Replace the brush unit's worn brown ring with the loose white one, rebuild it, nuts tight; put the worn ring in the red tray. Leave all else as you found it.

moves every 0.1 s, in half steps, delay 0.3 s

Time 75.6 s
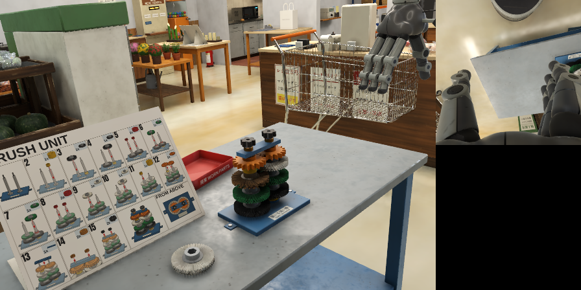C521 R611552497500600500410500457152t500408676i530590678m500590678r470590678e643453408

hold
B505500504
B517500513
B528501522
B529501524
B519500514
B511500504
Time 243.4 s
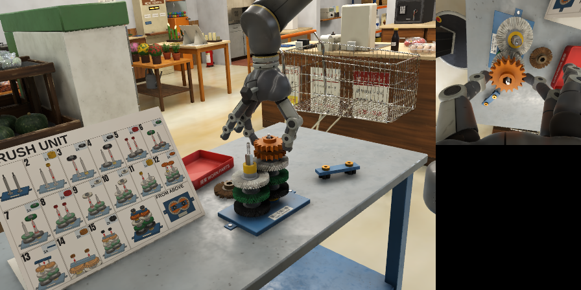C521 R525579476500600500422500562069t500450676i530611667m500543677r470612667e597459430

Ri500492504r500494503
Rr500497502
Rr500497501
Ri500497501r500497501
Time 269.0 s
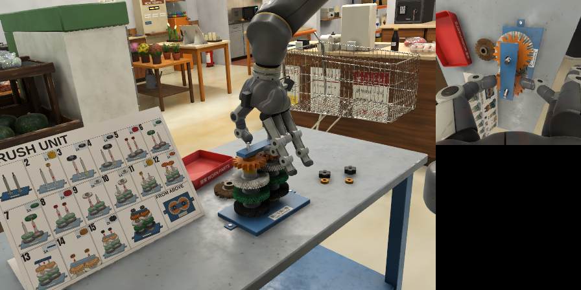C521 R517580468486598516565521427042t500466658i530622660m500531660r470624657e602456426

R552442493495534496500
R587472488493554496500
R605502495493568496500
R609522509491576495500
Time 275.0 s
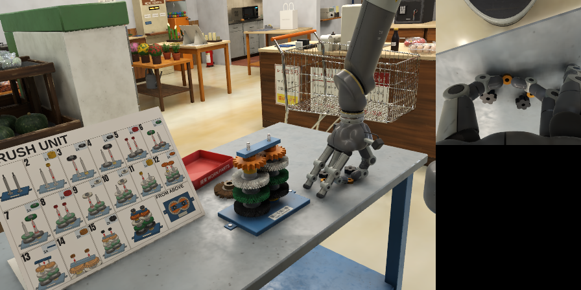C521 R581622496498600500408498461014t500478657i530615665m500515659r470614665e600466453

R498482499502500494500i500496502r500492504
R497482500504500488500t500504499i500497502m500495498
R497482500505500484500i500496502
R496482499507500482500
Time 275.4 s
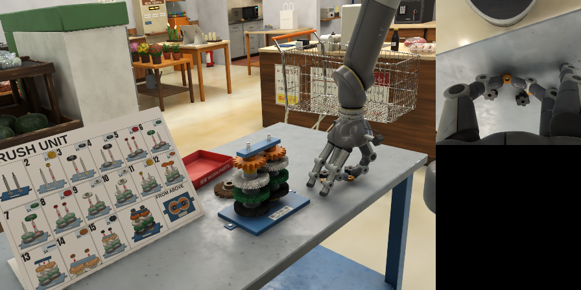C521 R582619496500600500408500461013t500479658i530606671m500515660r470604671e600464451

R498482499508500481500i500498501
R498482499508500481500i500498501
R497486500506500487500
hold
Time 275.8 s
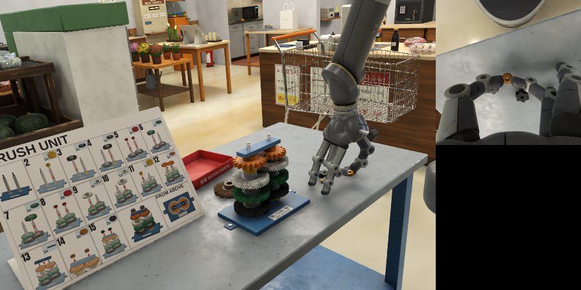C521 R581615496511599504408512462013t500479658i530601673m500515660r470600673e595464444

hold
hold
hold
R501500498501500498500
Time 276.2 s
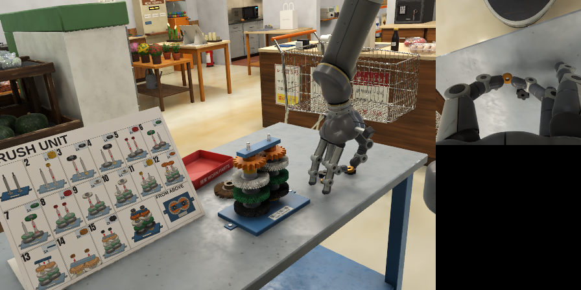C521 R581612496519598508410520462013t500479658i530600674m500515660r470600673e591464439

hold
hold
hold
hold
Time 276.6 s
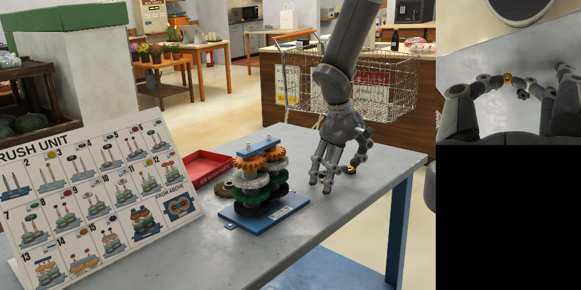C521 R581612496519598508410521462013t500479658i530600674m500515660r470600673e590464438

hold
R502498501496500512500
R502498501491500524500
R506496502489500530500e558484530
R504496501488500527500
R502496501493500518500
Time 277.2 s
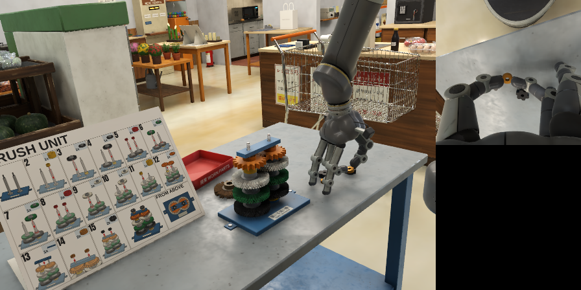C521 R581612496516598507409518462013t500479658i530600674m500515660r470600673e592463439

hold
hold
hold
hold
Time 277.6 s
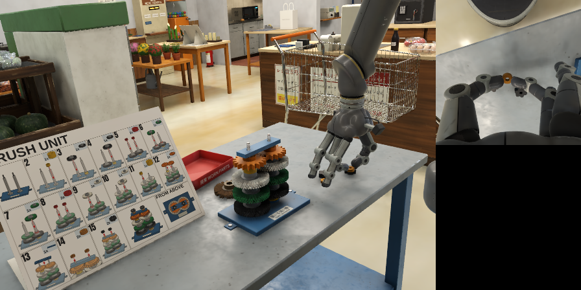C521 R582612496499600500408499461013t500479658i530600674m500515660r470600673e603461445

hold
hold
R503500500
hold
